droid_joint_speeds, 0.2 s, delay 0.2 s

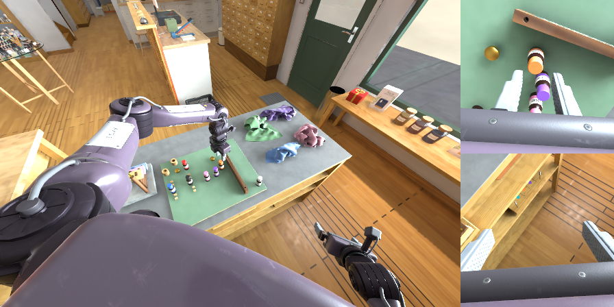R joints -46 19 7 136 -13 -49 28, 370 -260 193, 64 0 -77, 1 -100 0, 110. L joints 76 39 -100 68 -68 -4 94, 546 279 134, 0 0 -100, -43 -90 0, 36. Torso joints 889. Base. Camera 123 31 792, 55 25 -79, 41 -91 0

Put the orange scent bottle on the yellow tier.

[0.00, 0.00, 0.00, 0.00, 0.00, 0.00, 0.00, 0.00, -0.04, -0.02, -0.01, -0.05, 0.04, 0.00, -0.03, 0.68, -0.001, 0.000, 0.000, 0.00]
